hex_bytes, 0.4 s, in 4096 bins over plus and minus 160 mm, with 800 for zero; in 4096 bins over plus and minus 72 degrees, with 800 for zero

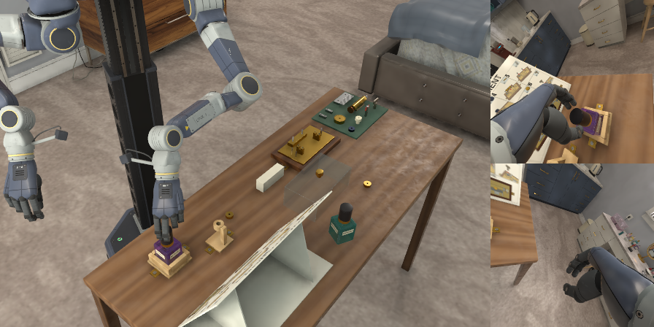R -527 898 847, 0 100 0, 14 0 -99, 20, tips 15 29 124, 24 64 125, 6 64 125, -10 41 66, -22 39 60. L -207 950 835, 0 100 0, -6 0 100, 42, tips 15 -18 124, 23 -75 125, 6 -75 125, -10 -41 63, -22 -39 58. Base. Camera 1091, 0 66 75, 100 0 0

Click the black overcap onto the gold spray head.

800800800800800800CA9800800800800800800800800800800800800800800800788A4B5428008008008FC7FF7F480080080080080080080080180480C8017FF818800800800
